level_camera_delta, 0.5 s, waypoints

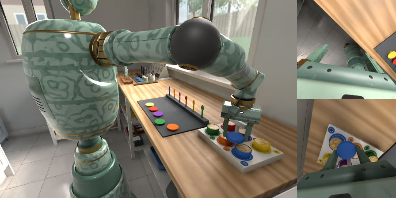R 305 333 457, 0 100 1, -85 0 52, 56. L -236 232 1192, 0 100 0, 75 0 -66, 110. Base. Camera 419, -2 36 93, 100 4 0

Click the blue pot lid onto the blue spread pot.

R518499471500500500490 L500500500
